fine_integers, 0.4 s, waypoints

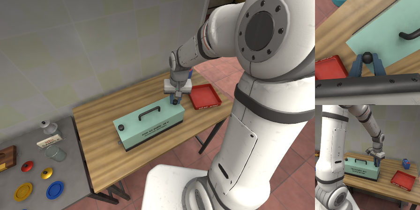R 434 139 880, 1 0 -100, -13 99 0, 22. Base. Head 8 53. Camera -3 161 1410, 60 9 -79, 14 -99 0
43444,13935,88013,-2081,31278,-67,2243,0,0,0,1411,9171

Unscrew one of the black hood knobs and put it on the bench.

43449,13922,87992,1262,31327,-79,3743,-13,0,1,1387,9160
